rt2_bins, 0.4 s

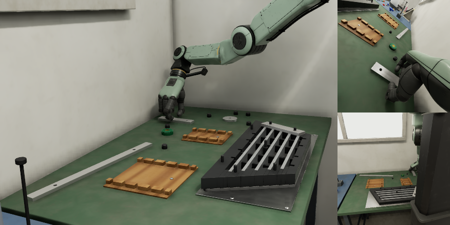R 644 -231 10, 0 0 -100, 22 97 0, 24, tips 22 26 129, 22 86 131, 8 52 89, -13 48 80. Base. Camera 196 1175 417, 31 -92 -25, -95 -31 -4

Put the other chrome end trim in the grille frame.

0 128 128 119 128 128 128 213 128 132 128 129 124 128 128 128 128 128 128 128 128 128 128
